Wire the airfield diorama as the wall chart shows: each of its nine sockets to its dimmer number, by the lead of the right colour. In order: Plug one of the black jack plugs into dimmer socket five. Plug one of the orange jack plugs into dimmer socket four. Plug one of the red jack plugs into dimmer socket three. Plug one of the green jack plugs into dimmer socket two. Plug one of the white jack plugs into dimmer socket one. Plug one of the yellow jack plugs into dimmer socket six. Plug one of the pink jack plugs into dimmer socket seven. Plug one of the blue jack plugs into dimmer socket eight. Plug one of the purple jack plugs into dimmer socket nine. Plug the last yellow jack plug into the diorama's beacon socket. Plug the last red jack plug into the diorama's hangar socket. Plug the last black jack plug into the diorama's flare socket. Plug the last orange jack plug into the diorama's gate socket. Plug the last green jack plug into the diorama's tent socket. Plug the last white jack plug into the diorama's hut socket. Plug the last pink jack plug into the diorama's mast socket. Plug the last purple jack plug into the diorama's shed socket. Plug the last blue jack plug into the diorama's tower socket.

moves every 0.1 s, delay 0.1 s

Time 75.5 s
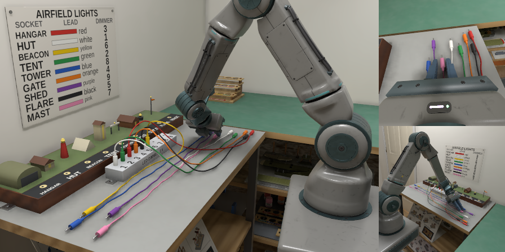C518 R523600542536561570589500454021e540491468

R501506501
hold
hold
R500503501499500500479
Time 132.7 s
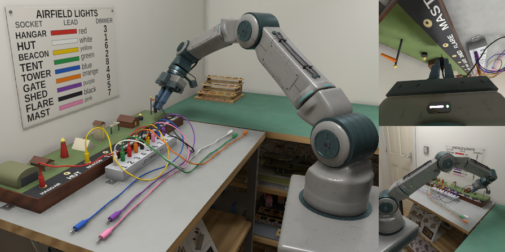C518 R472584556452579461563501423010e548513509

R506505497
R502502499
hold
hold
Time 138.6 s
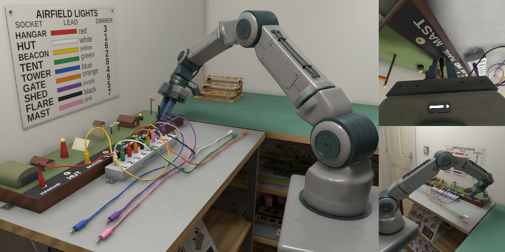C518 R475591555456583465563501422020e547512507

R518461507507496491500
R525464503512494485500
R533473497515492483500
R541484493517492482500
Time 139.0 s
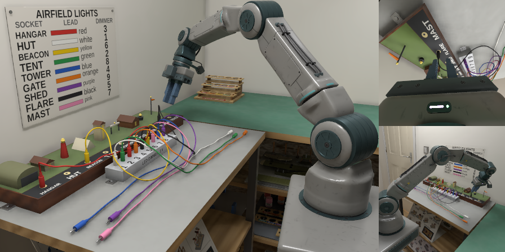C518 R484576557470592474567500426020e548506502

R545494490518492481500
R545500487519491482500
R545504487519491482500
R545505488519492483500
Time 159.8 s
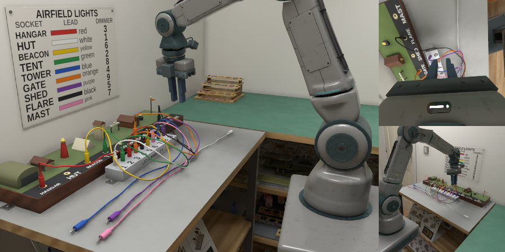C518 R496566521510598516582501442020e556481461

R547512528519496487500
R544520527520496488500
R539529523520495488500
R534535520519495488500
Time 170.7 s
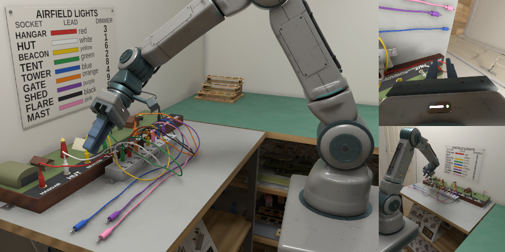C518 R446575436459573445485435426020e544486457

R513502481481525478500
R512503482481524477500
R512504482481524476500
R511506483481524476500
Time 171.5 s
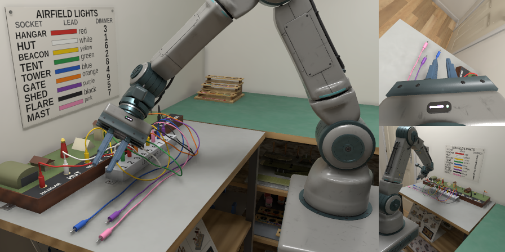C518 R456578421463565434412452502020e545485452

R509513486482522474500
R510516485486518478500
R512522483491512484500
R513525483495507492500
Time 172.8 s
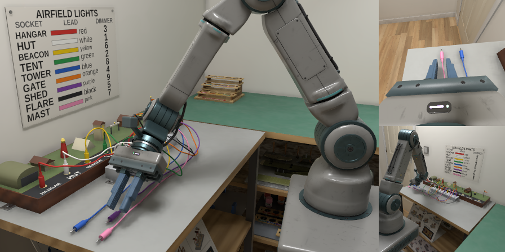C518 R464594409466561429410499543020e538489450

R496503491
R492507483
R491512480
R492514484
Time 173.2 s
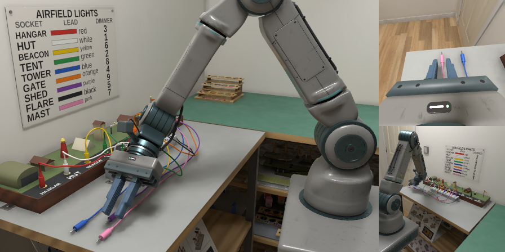C518 R462596404466561429410499543020e536490450

R495513489
R497512493
R499509497
R500505499
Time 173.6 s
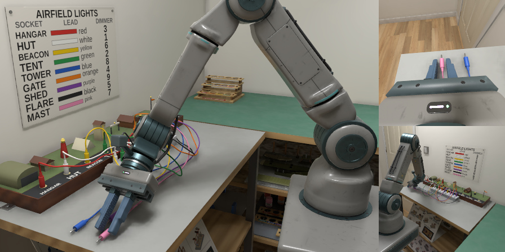C518 R460601400466561429410499543020e531493448

R500502500
hold
hold
R500501500501500499479
hold
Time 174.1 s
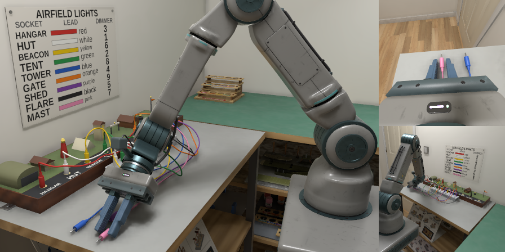C518 R460602400466561428410499543020e530494448

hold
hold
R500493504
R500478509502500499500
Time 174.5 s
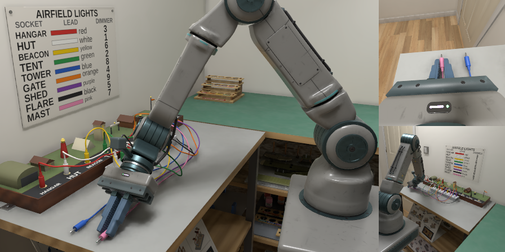C518 R460602400466562429409500543010e530494448

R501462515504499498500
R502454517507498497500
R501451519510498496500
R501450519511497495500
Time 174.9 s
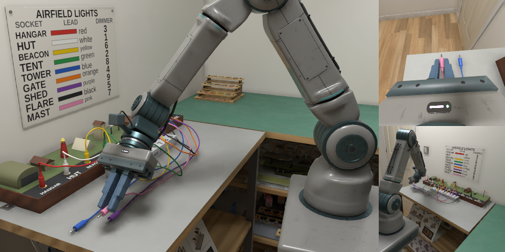C518 R460589405469566432409499542011e540487447

R501452523511497495500
R501457530511497495500
R502467539511497495500
R503479547511497495500
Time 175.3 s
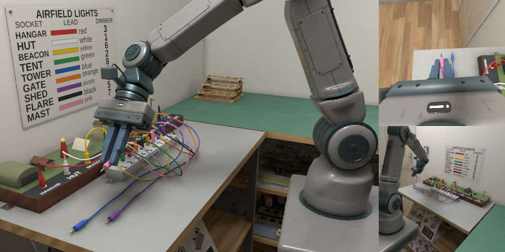C518 R461569415476578443407499538011e552481445

R503489553511497495500
R503494556512497496500
R503497557513497496500
R504498557513497495500
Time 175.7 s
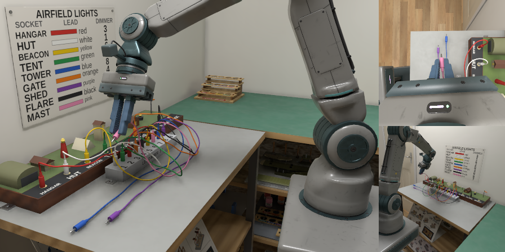C518 R462562436483588456406499534010e553481447

R504498558513497495500
R504498557512497496500
R504498558513497496500
R503499557513497496500
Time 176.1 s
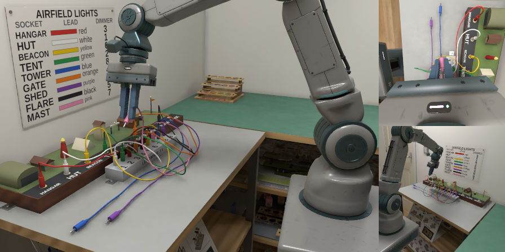C518 R464561461491596472405499530010e550482450

R503498558513498496500
R504498558513497497500
R504498558513497497500
R504499557513497497500
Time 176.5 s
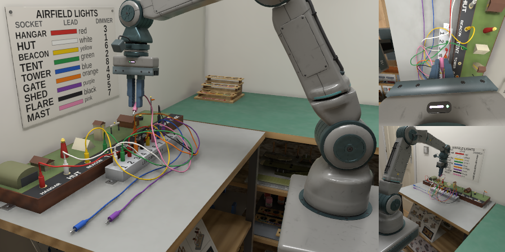C518 R466560485497599490403499526010e545485454

R504499557514497497500
R504498558514497497500
R504498558514497497500
R504499558514497497500
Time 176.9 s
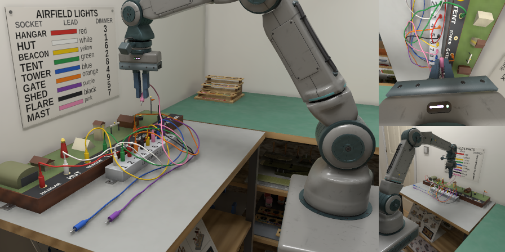C518 R467560509501600509402499522010e540488458

R504499558514497497500
R504499558514497498500
R504500558514497498500
R506499557514497498500
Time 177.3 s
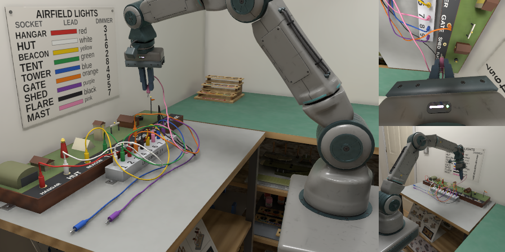C518 R469559534505596528402500517010e535493464

R508500557514497498500
R512502556514497498500
R516509552513497499500
R519517547513497499500
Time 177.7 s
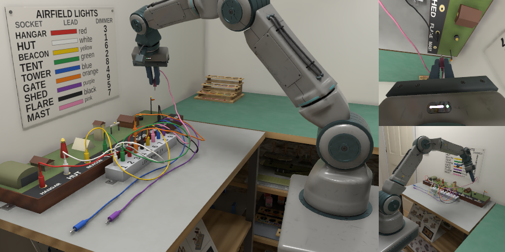C518 R472559558507588547401500513010e532498470

R517528535512498499500
R510540520509498499500
R505545506506499500500
R504543500
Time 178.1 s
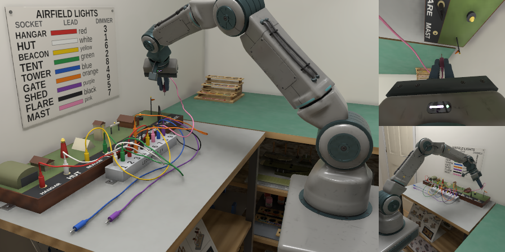C518 R479570573506580560400500510010e529501472

R506533496
R510523495
R509512495
R505505497
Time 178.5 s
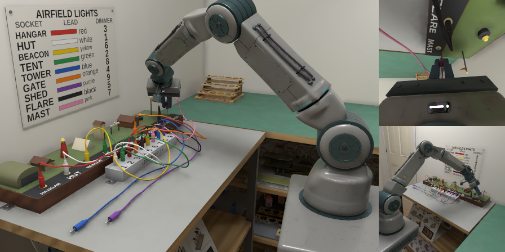C518 R481585572506578562400500510010e525503470

hold
hold
hold
hold
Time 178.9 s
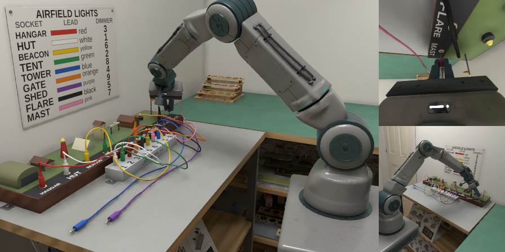C518 R483586571506578562400500510011e525503470

R500501500
R500503500499499499500
R500505500
R500506500
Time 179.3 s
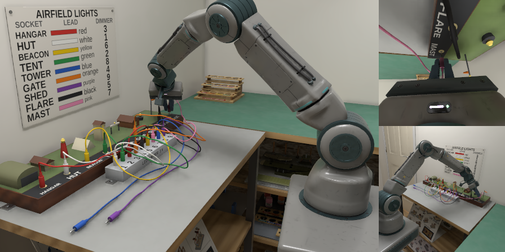C518 R483587571506578562400500509010e525503470

R499506500
R500506500
R500507500
R500508499
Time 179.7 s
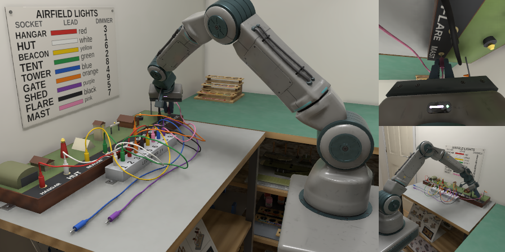C518 R483589572506578562400500509011e524504471

R500508499499500500500
R500508499
R500510499
R500512499
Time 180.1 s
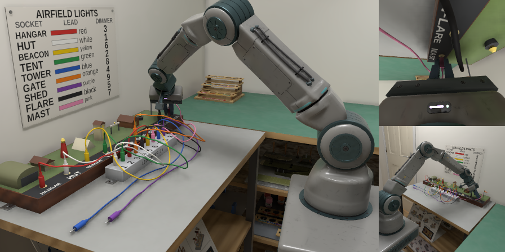C518 R483590572505578562400500509010e524505471

R500513499
R500514499
R499501500500500500500
R499501500499500500500
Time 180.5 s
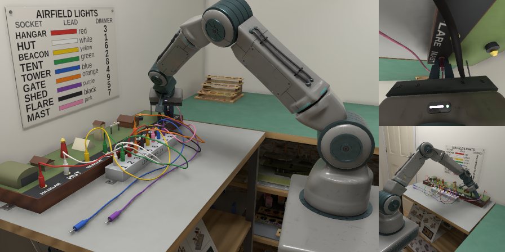C518 R483592572505578563400500509011e523506470

R500501500498500500500
hold
hold
hold
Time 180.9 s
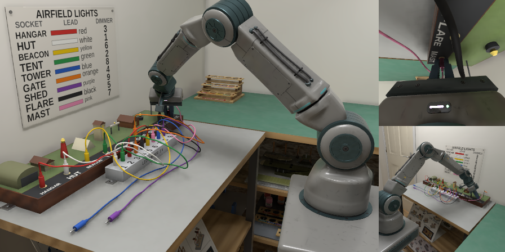C518 R483592572506578562400500509011e523506470

R499501500499500500510
R499501499
hold
R501499500
R501498500
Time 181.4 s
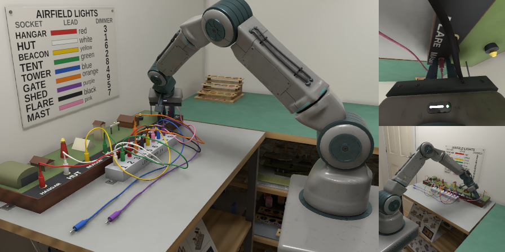C518 R482592571506579562400500509021e523506471

R500488495
R499474488
R497463478496501500500
R496461470490502501500
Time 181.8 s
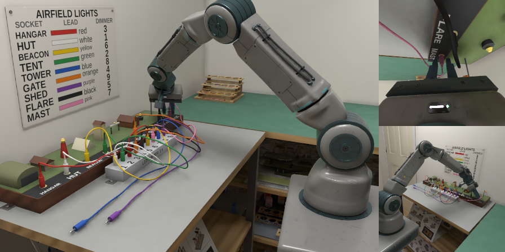C518 R482587569505579562400500509021e525503469

R496465462486503502500
R495471454484504502500
R493478447483504502500
R493483445483504502500
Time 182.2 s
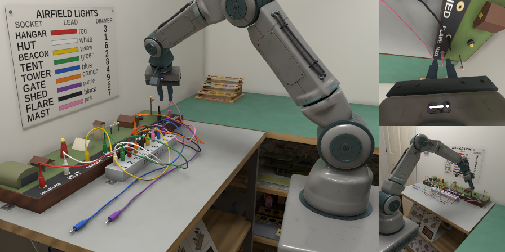C518 R481573554506588547401500513021e535494465

R494488443483504502500
R493491442483504503500
R493494441482504503500
R493496441482504503500
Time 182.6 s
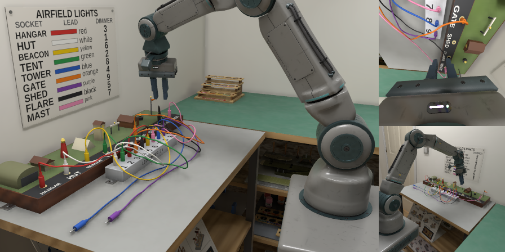C518 R478567531504597525402500518021e541489461

R492499441482504503500
R493501441482504504500
R494501441483504504500
R493501440483504504500
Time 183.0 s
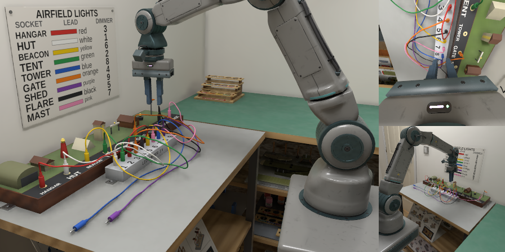C518 R475566506500600500403500524021e545485458

R493501440483504504500
R493501441482504505500
R493501442483504505500
R493502442483504505500
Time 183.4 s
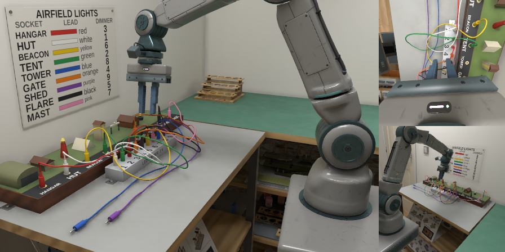C518 R472566482493597477404500529021e550483455

R493505442483504506500
R494509444483504506500
R494516448484504506500
R494524451484504506500
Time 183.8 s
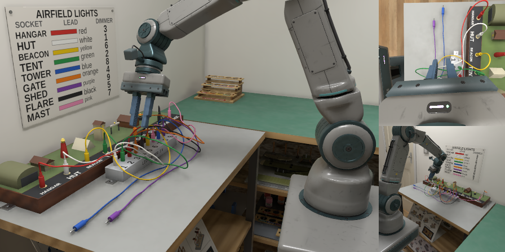C518 R470568458484588455406500534021e553481453

R495531455484504506500
R495536459485504507500
R496536464486504507500
R496534467487504506500
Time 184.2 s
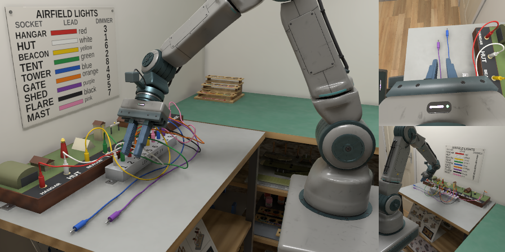C518 R467580438474574438408500539021e549483454

R497530472490503505500
R497525478493502503500
R499515487496501502500
R500506495
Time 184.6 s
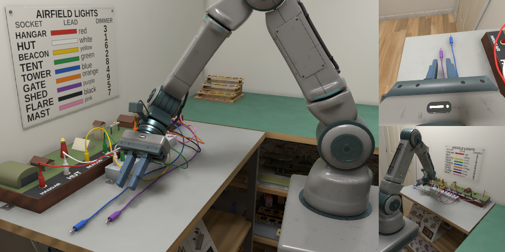C518 R466592426466562429410500543021e540488457

hold
R500500500
hold
hold
R496503490
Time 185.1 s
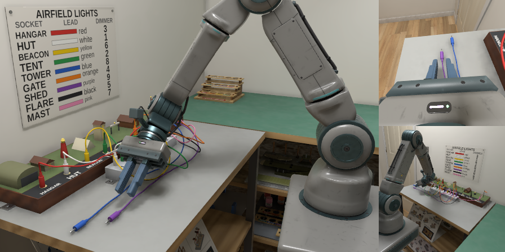C518 R466594425466561429410500543021e539489457

R492507482
R490512479501500499500
R492514484
R495513488
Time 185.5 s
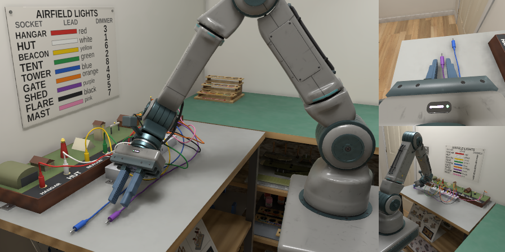C518 R462598418466562429410500543021e536491455

R497512493
R498508497
R499506499
hold
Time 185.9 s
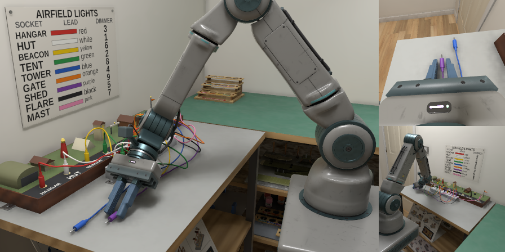C518 R461602415466562429410500543021e532494455

hold
R501501500500500500479
hold
hold
hold
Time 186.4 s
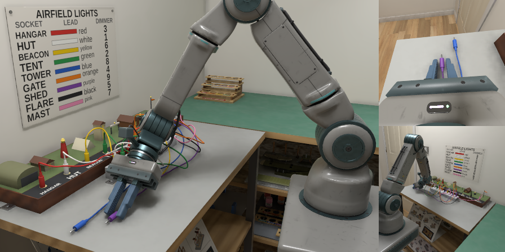C518 R461602415466561429410499543020e531494455

hold
hold
R499499501
R499486506502500499500
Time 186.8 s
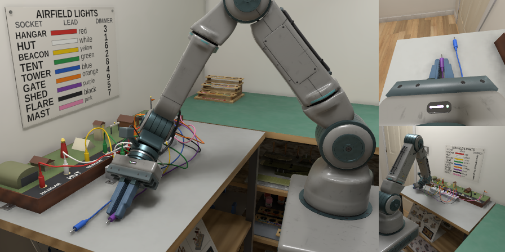C518 R461602415466561429410500543010e531494455

R499470512504500498500
R500458516508498496500
R499454517511497495500
R498452518513496494500
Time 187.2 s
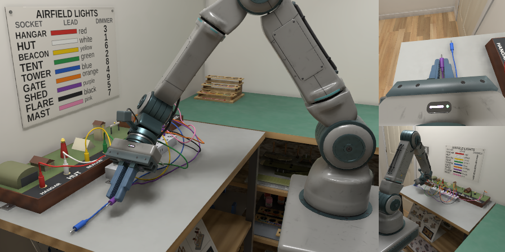C518 R461592420468566432409500542010e539488453

R498452519513496494500
R498455524514497494500
R498459531514497494500
R497469541515496494500
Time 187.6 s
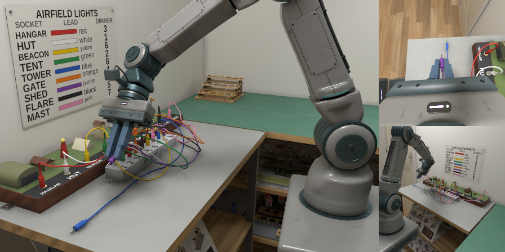C518 R460572428477581445407500538010e550482448

R496481550516496494500
R496491555516496494500
R496495556516496494500
R496497557517496494500
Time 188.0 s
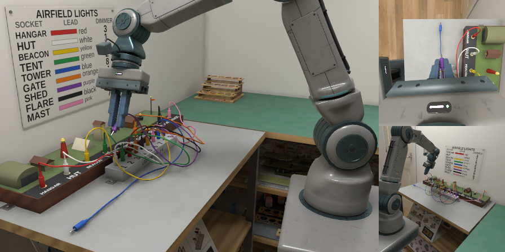C518 R459562448487592464406500533010e548483448

R496498558517496495500
R497498558517496495500
R496498558518496495500
R496498557518496496500
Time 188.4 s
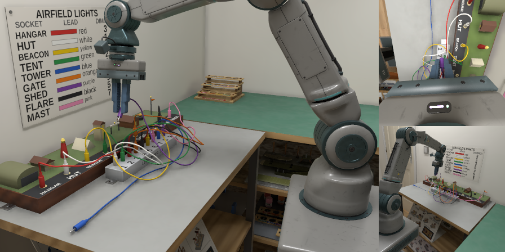C518 R458561472496599487404500527010e541487451

R496499558518495496500
R497499559518495496500
R497499558518496496500
R497499558519496497500
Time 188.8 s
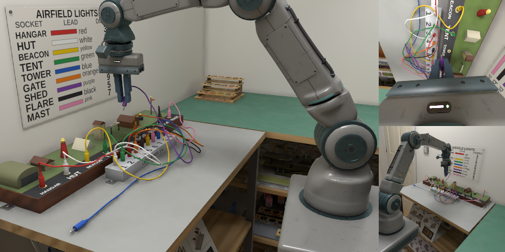C518 R456560496503599512402500521010e534492454

R499500558519496497500
R504502557519495497500
R510505555518495497500
R515513550518495498500
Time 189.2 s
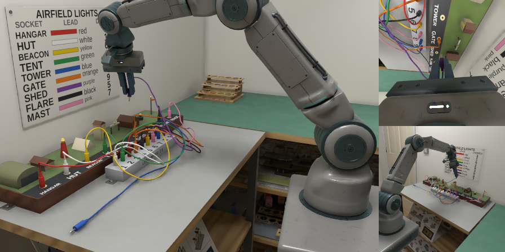C518 R456560521506592538401500516010e529496456

R517523542517496499500
R513536525514497499500
R508545511509498499500
R504545502505498499500
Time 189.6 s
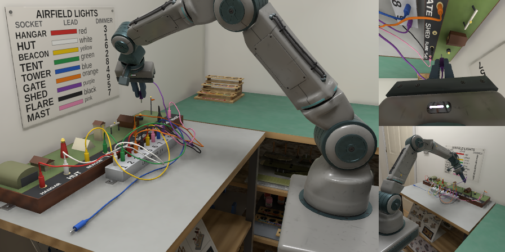C518 R462568538506581559401499511010e528497455

R505538499
R508527495
R510518495
R508509496
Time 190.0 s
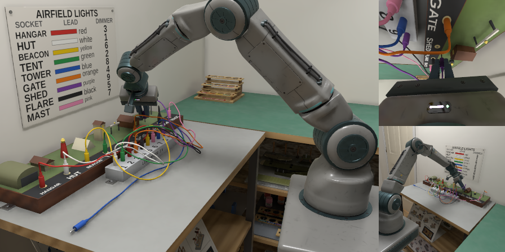C518 R464584538506578563400500509010e523500452

hold
hold
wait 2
R500501500
R499503500499501500500
